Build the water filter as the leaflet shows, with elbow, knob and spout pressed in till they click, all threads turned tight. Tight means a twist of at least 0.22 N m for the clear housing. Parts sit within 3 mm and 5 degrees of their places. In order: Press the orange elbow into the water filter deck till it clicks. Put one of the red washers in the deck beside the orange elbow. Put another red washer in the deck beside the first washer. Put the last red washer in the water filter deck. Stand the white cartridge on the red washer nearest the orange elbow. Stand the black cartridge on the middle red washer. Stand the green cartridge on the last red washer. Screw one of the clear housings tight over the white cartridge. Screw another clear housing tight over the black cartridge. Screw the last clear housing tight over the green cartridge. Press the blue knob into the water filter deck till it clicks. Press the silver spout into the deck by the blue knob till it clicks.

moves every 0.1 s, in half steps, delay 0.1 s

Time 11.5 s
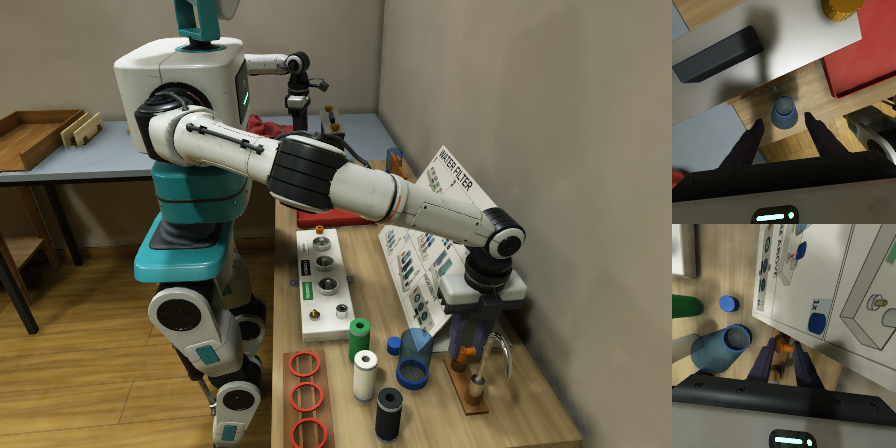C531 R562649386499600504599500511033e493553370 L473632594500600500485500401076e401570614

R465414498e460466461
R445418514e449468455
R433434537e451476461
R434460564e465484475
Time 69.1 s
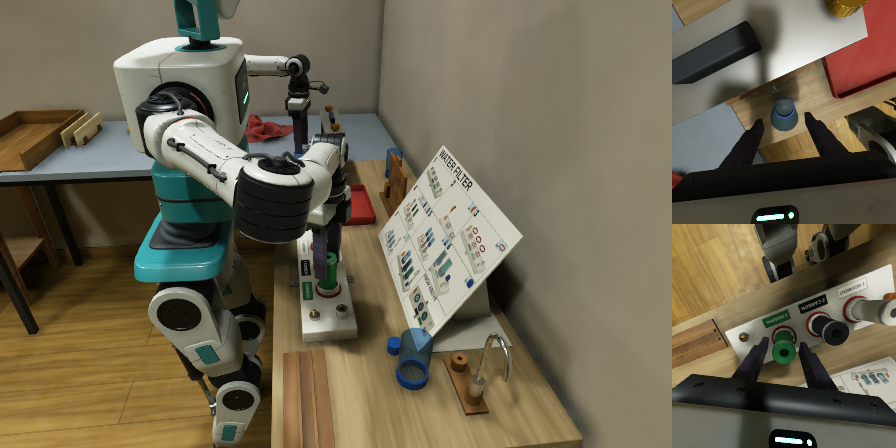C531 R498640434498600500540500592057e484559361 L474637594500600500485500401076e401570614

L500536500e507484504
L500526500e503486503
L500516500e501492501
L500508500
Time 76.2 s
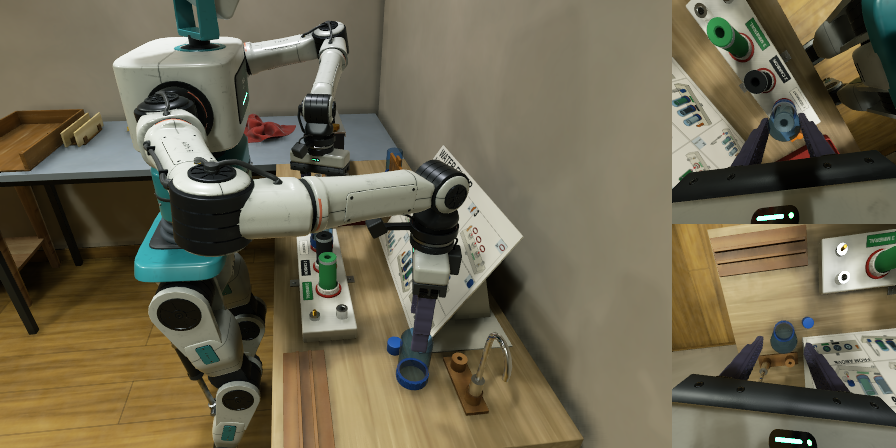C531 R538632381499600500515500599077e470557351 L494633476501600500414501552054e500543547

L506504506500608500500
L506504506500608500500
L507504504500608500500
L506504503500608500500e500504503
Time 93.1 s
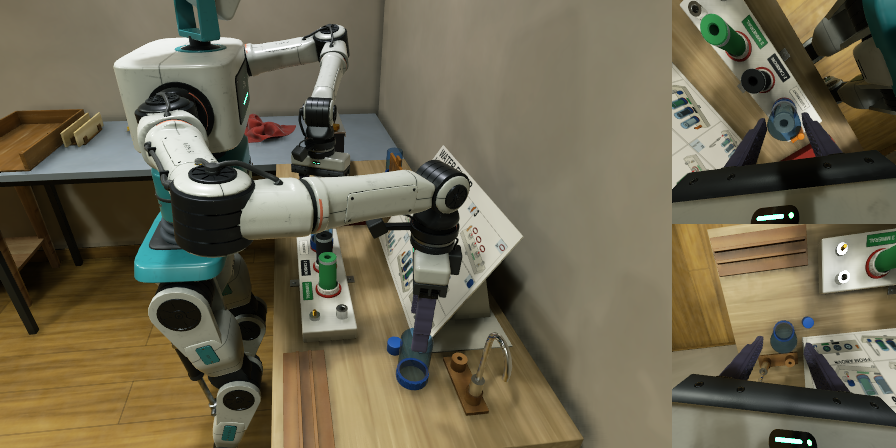C531 R538632381499600500515500599077e470557351 L494635476500600500403500525066e500544547

L500500500500392500500
L500500500500392500500e499488499
L500500500500392500500
L500500500500392500500
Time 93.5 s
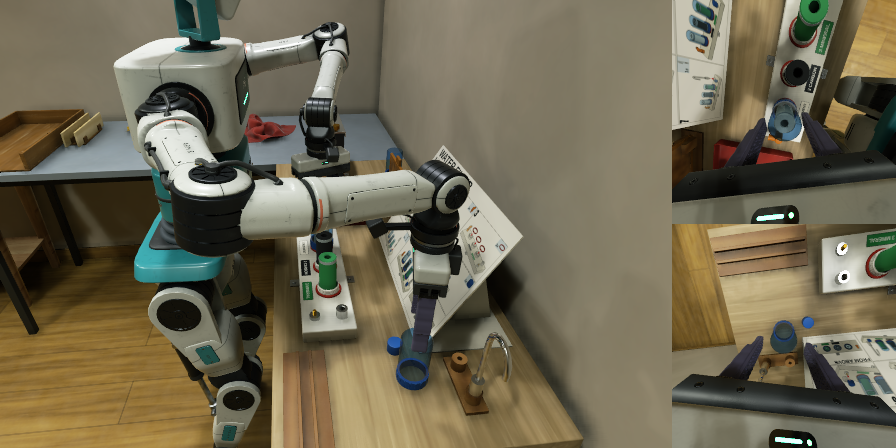C531 R538632381499600500515500599077e470557351 L494635476500600501417500445066e500543547

L500500500500392500500
L500500500500392500500e496480493
L500500500500392500500
L500498500501392499500
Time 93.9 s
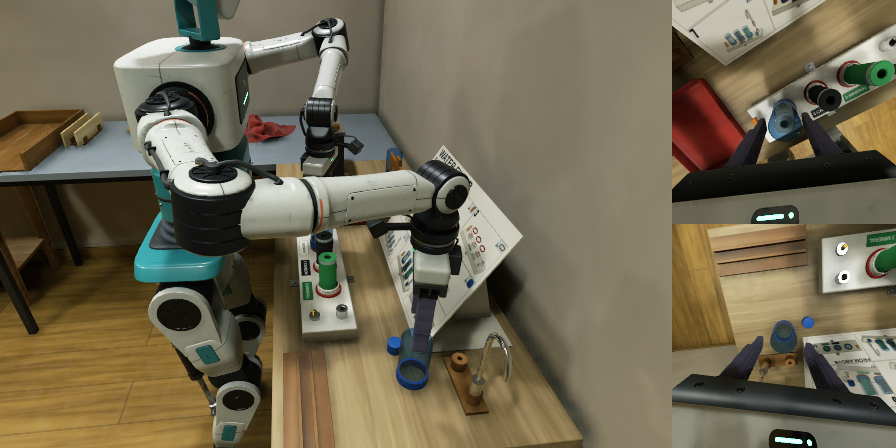C531 R538632381499600500515500599077e470557351 L494635476500600500495500400066e499539545

L500500500500400500500
L500500500500438500500
hold
L500500500500498500500
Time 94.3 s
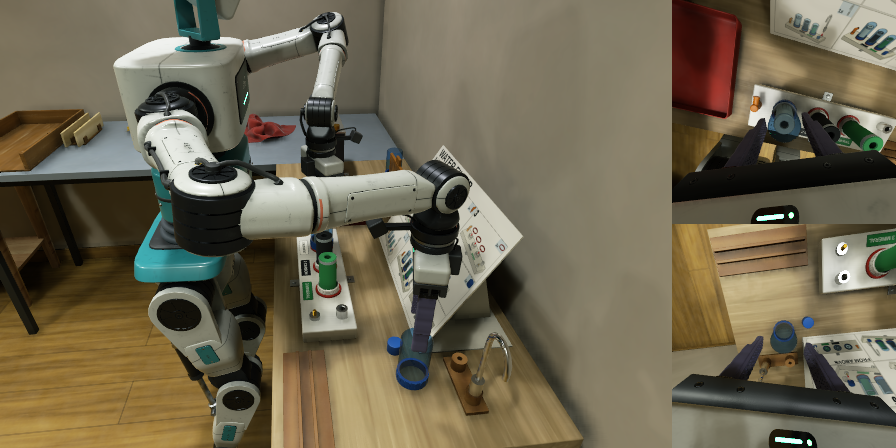C531 R538632381499600500515500599077e470557351 L494635476500600500550500414066e498537545

L500500500500500500482
hold
hold
hold
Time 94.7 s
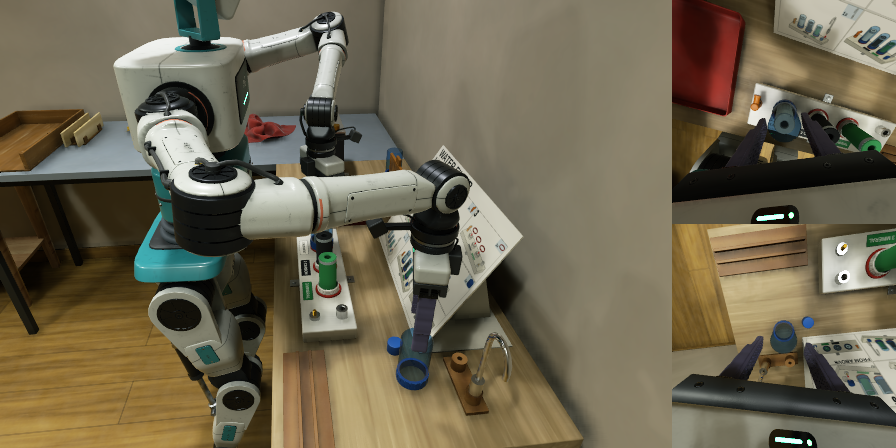C531 R538632381499600500515500599077e470557351 L494635476500600500552500414055e498537545

L499500501500508500500
L499500501500542500492
L499500501500580500500
L499500501500598500500
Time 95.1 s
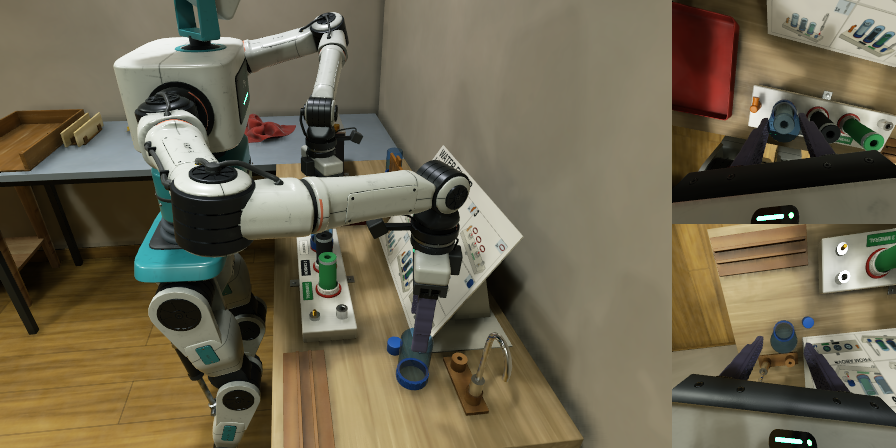C531 R538632381499600500515500599077e470557351 L494635476500600500539500408055e499538545

L499500501500600500500
L500500503500600500500
L500500503500602500500
L498500504500602500500
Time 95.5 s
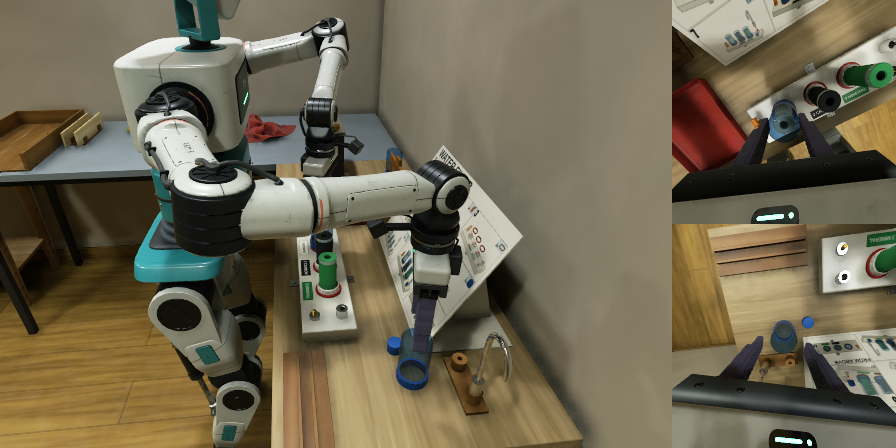C531 R538632381499600500515500599077e470557351 L494635476500600500457500410055e499542546

L498500504500600500500
L500500506500600500500e500504506
L500500506500600500500
L500500506500600500500
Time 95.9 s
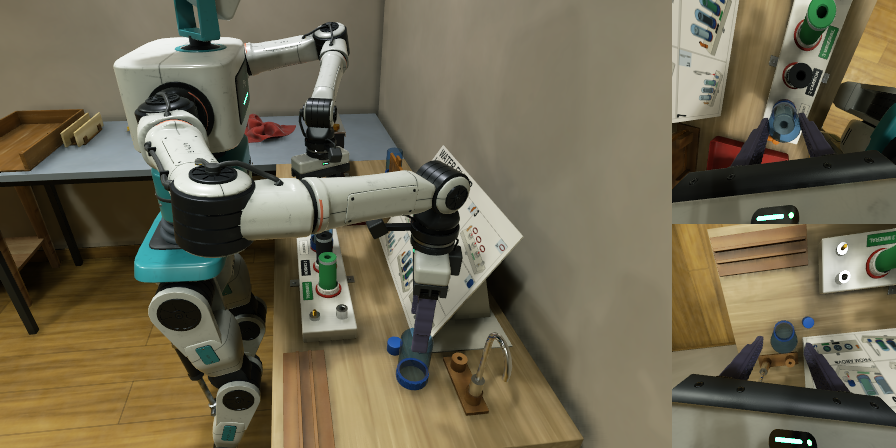C531 R538632381499600500515500599077e470557351 L494635475500600500410500456055e500543546

L503500506500602500500
L503500506500602500500
L503500506500600500500
L503500506500600500500e500502506
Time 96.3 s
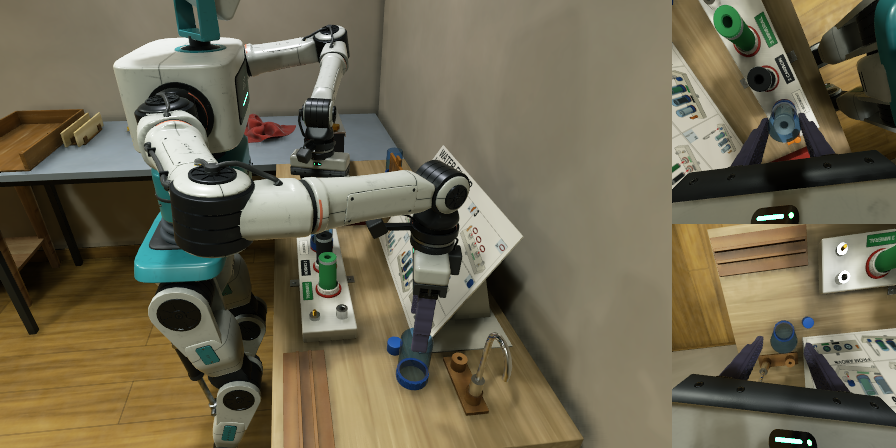C531 R538632381499600500515500599077e470557351 L494635475500600500408500540055e500546547

L504500504500600500500
L504500504500600500500
L504500504500596500500
L504500504500574500500
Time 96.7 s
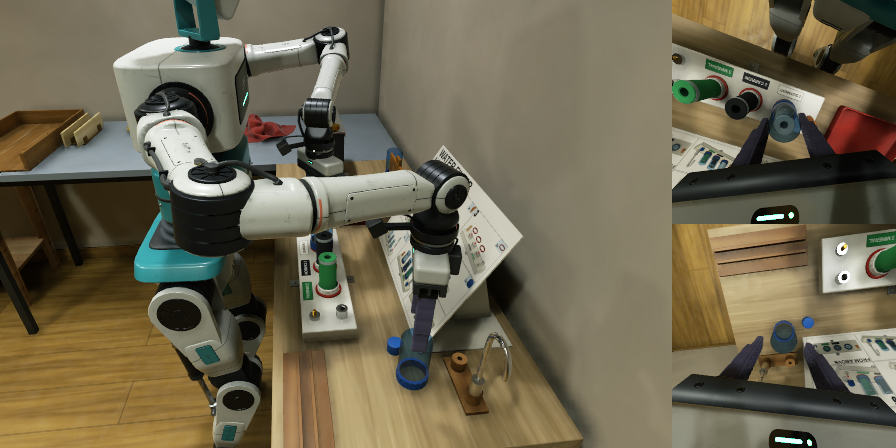C531 R538632381499600500515500599077e470557351 L493635476500600500452500588055e500546548

L506500503500548500500
L506500503500524500500
hold
hold
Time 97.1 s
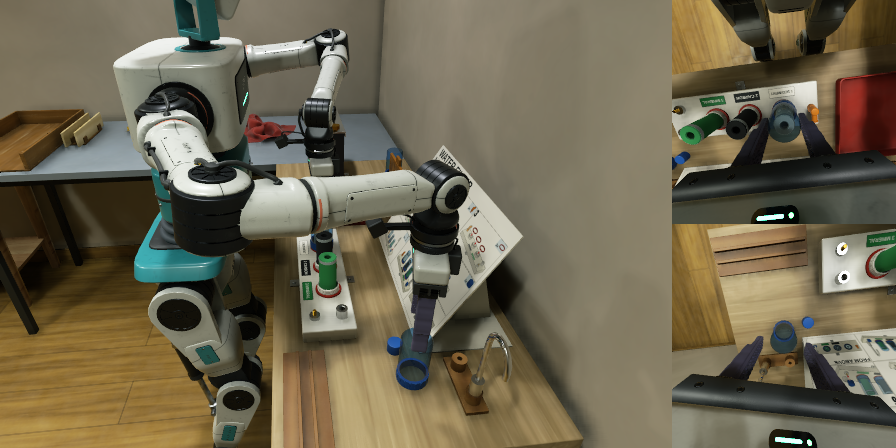C531 R538632381499600500515500599077e470557351 L493635476500600500487500599055e500547548

L500500500500500500500
hold
hold
hold
L500500500500500500512
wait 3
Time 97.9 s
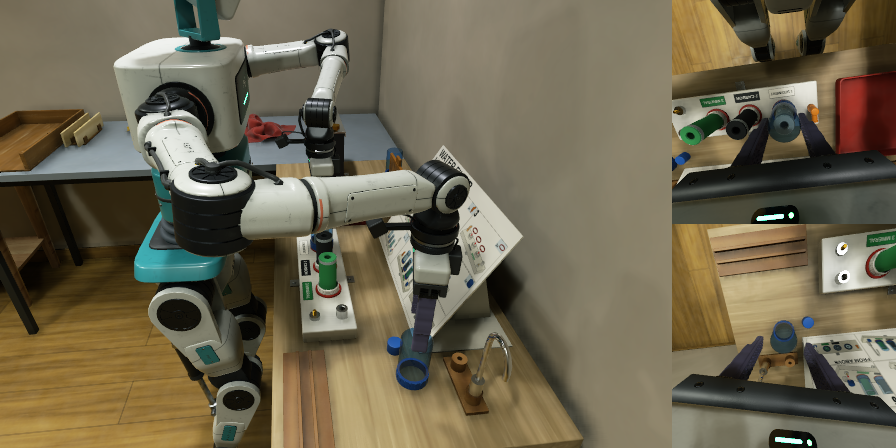C531 R538632381499600500515500599077e470557351 L493635476500600500487500599055e500547548

hold
hold
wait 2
L504474502500506500510
L507446507500504500500
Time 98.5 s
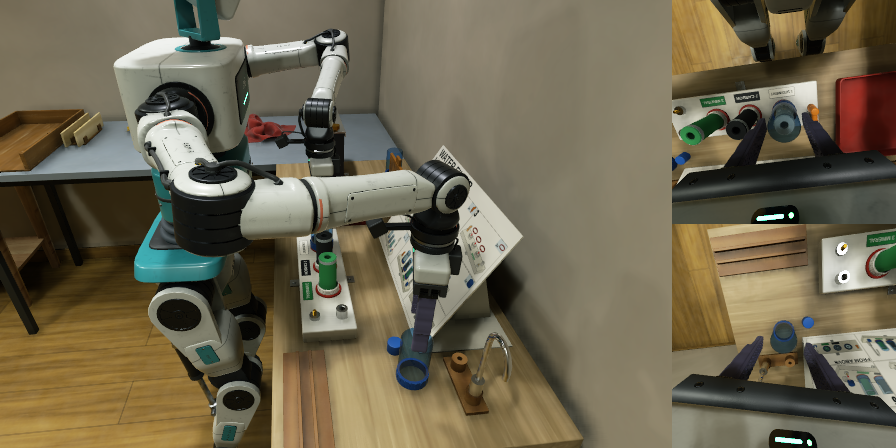C531 R538632381499600500515500599077e470557351 L493635476500600500488500599067e500546549

L516440529500490500500
L529448553500476500500
L539462576500468500500
L546474592500466500500
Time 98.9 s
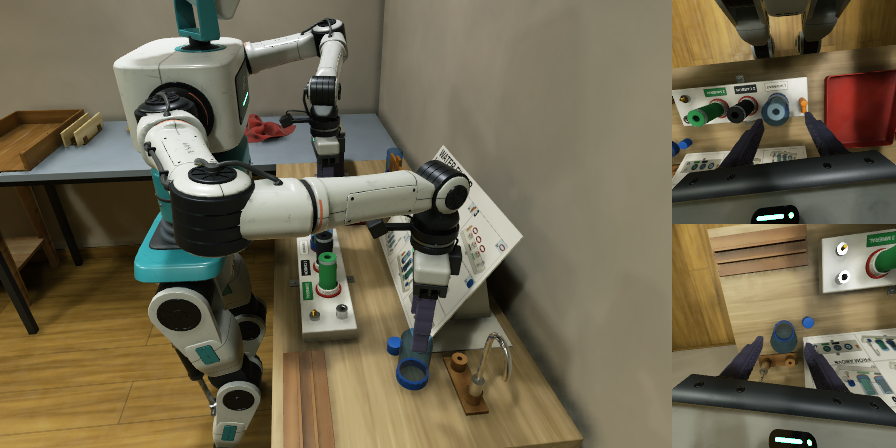C531 R538632381499600500515500599077e470557351 L497623482500600499481501598077e498541556

L547482599500464500500
L547488599503460500500e461492581
L546492600503460500500e459494573
L547494599501458501500e457500568
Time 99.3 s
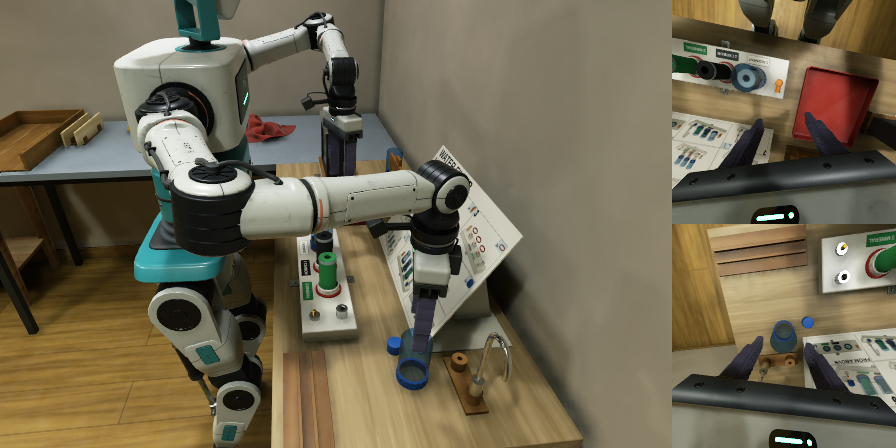C531 R538632381499600500515500599077e470557351 L509619506500600499450501587077e488539580

L549494600500458500500
L549496600501458499500
L547496599503458500500
L547496599503458500500
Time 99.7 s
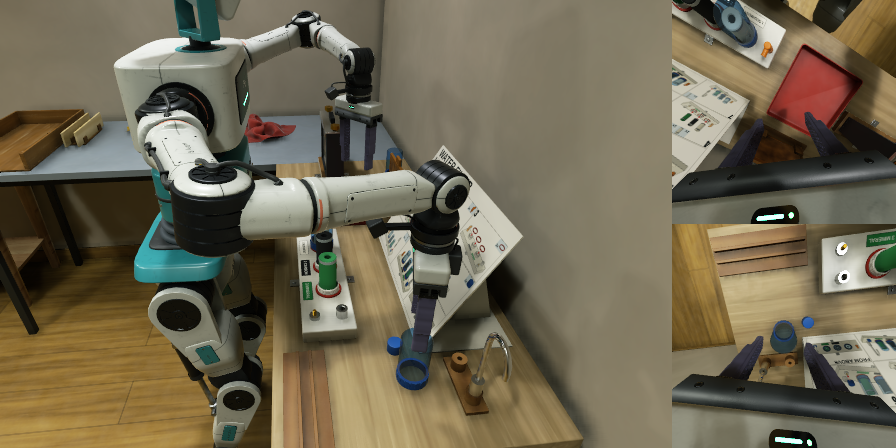C531 R538632381499600500515500599077e470557351 L518617526500600499428501569077e480541590

L549496600501458499500
L549498600500458500500e473502526
L547502599500456500500
L549504597501456499500
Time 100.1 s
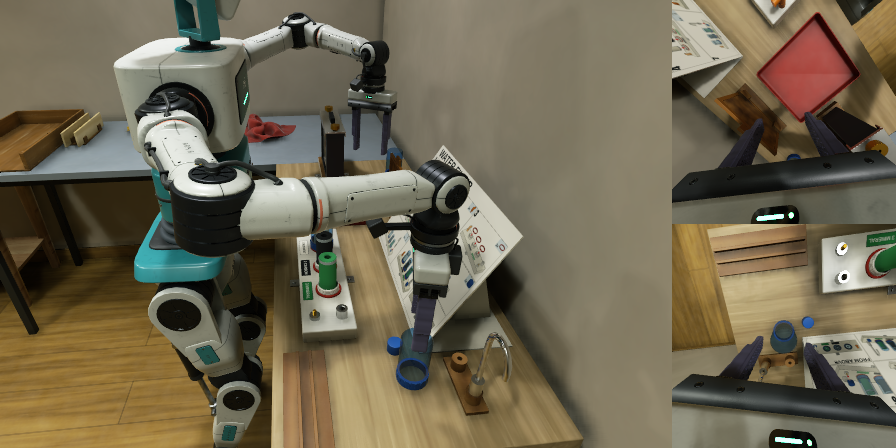C531 R538632381499600500515500599077e470557351 L530617551500600499408500538077e472543599

L549510597503456500500
L547516599503458500500
L549522597501458499500
L547526596501460499500
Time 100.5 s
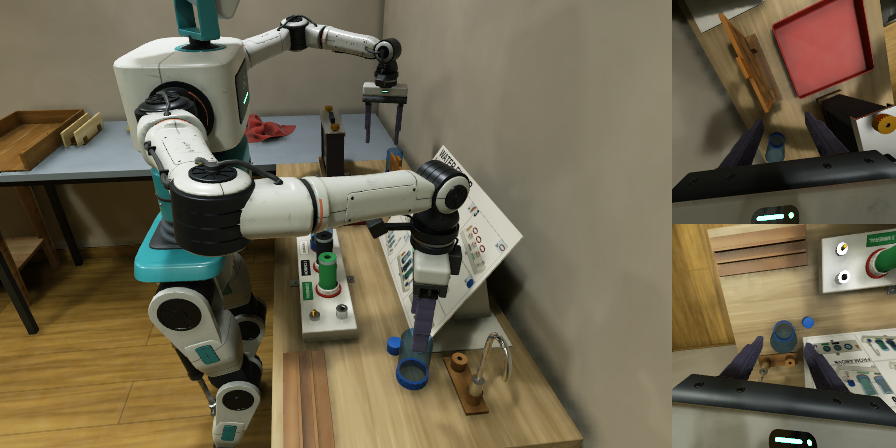C531 R538632381499600500515500599077e470557351 L540619570499600500400499509077e472545600

L549530594501462499500
L549536589501464499500
L542540576501468499500
L534540559501472499500
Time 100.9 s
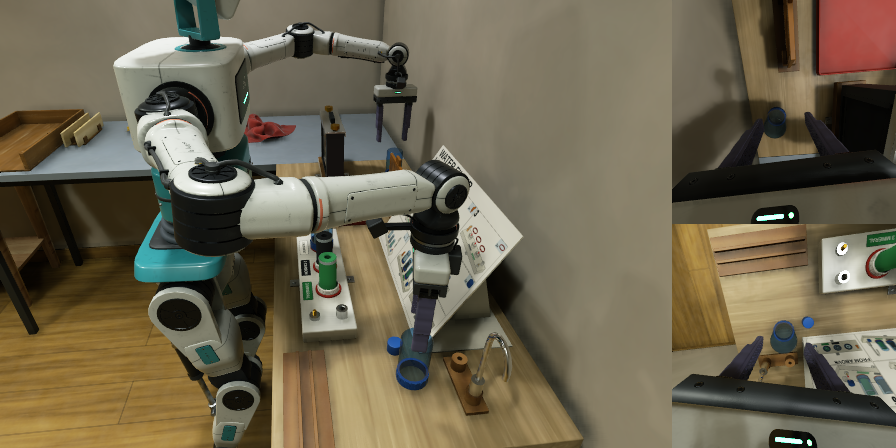C531 R538632381499600500515500599077e470557351 L550626591499600499402499479077e476550597

L521528530503484497500
L508516506
L504506499501500499500
L501502499
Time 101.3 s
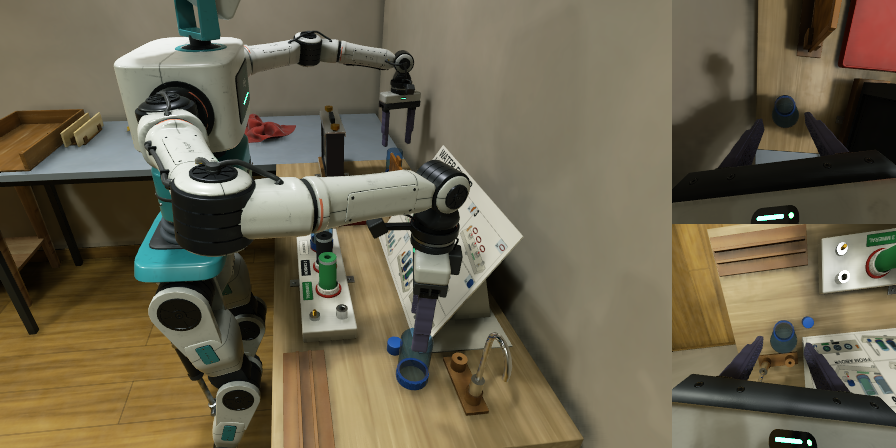C531 R538632381499600500515500599077e470557351 L555632599500600500406500466077e480554593

hold
L500500500
L500502500
L499512496500498500500
